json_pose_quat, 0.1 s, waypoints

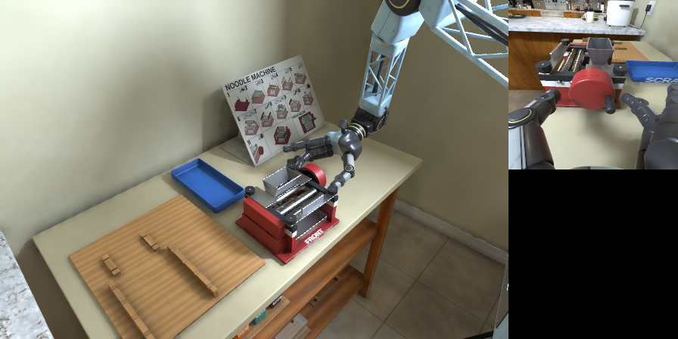R 624 -165 88, 18 92 -34, 98 -20 -2, 111, tips 0 -71 176, 30 124 158, 0 63 178, -30 123 159. Base. Camera 274 587 697, 50 -64 -59, -80 -60 -3
{"arm": {"position": [0.624, -0.165, 0.088], "rotation": [0.367, -0.638, -0.515, -0.439], "gripper": 0.111, "thumb": [0.000, -0.071, 0.176], "index": [0.030, 0.124, 0.158], "middle": [0.000, 0.063, 0.178], "ring": [-0.030, 0.123, 0.159]}, "base": [0.000, 0.000, 0.000]}

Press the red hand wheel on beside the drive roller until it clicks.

{"arm": {"position": [0.614, -0.205, 0.092], "rotation": [0.368, -0.636, -0.516, -0.440], "gripper": 0.108, "thumb": [0.000, -0.067, 0.176], "index": [0.030, 0.124, 0.157], "ring": [-0.030, 0.125, 0.157]}}
